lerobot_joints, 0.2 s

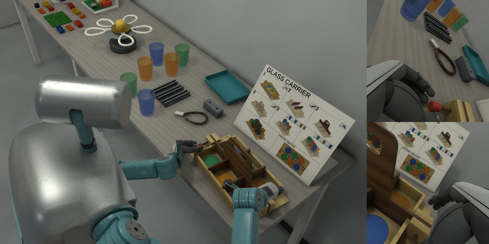R joints 58 46 -48 114 37 -70 54, 583 -183 77, 12 20 -97, 99 4 13, 96, tips 16 -12 123, 21 106 124, 4 106 125. L joints 20 3 -41 112 -54 -93 166, 532 158 40, 97 -1 -25, 10 -90 42, 29, tips 15 -24 125, 21 -68 125, 4 -68 126. Torso joints 209. Base. Camera 32 -638 1086, 34 63 -70, 88 -47 1
{"right_j1.pos": 57.8, "right_j2.pos": 45.6, "right_j3.pos": -47.8, "right_j4.pos": 113.5, "right_j5.pos": 36.7, "right_j6.pos": -70.1, "right_j7.pos": 54.3, "right_grip.pos": 100, "right_thumb_x.pos": 15.5, "right_thumb_y.pos": -12.1, "right_thumb_z.pos": 122.8, "right_index_x.pos": 21.2, "right_index_y.pos": 105.9, "right_index_z.pos": 124.1, "right_middle_x.pos": 4.5, "right_middle_y.pos": 105.7, "right_middle_z.pos": 124.9, "left_j1.pos": 19.5, "left_j2.pos": 3.2, "left_j3.pos": -40.8, "left_j4.pos": 111.9, "left_j5.pos": -54.2, "left_j6.pos": -93.4, "left_j7.pos": 165.7, "left_grip.pos": 30, "left_thumb_x.pos": 14.9, "left_thumb_y.pos": -23.6, "left_thumb_z.pos": 124.7, "left_index_x.pos": 21.2, "left_index_y.pos": -67.8, "left_index_z.pos": 125.2, "left_middle_x.pos": 3.7, "left_middle_y.pos": -67.6, "left_middle_z.pos": 125.6, "t1.pos": 209.0, "forward.pos": 0.0, "left.pos": 0.0, "turn_left.pos": 0.0}

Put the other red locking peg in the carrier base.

{"right_j1.pos": 57.8, "right_j2.pos": 45.5, "right_j3.pos": -47.9, "right_j4.pos": 113.4, "right_j5.pos": 36.7, "right_j6.pos": -70.0, "right_j7.pos": 54.2, "right_grip.pos": 100, "right_thumb_x.pos": 15.6, "right_thumb_y.pos": -12.3, "right_thumb_z.pos": 122.7, "right_index_x.pos": 21.1, "right_index_y.pos": 105.3, "right_index_z.pos": 124.1, "right_middle_x.pos": 4.6, "right_middle_y.pos": 105.5, "right_middle_z.pos": 124.8, "left_j1.pos": 18.4, "left_j2.pos": 5.7, "left_j3.pos": -42.1, "left_j4.pos": 117.0, "left_j5.pos": -53.8, "left_j6.pos": -94.3, "left_j7.pos": 159.4, "left_grip.pos": 55, "left_thumb_x.pos": 13.9, "left_thumb_y.pos": -8.6, "left_thumb_z.pos": 123.7, "left_index_x.pos": 21.2, "left_index_y.pos": -79.8, "left_index_z.pos": 125.2, "left_middle_x.pos": 3.7, "left_middle_y.pos": -80.6, "left_middle_z.pos": 124.6, "t1.pos": 209.0, "forward.pos": 0.0, "left.pos": 0.0, "turn_left.pos": 0.0}
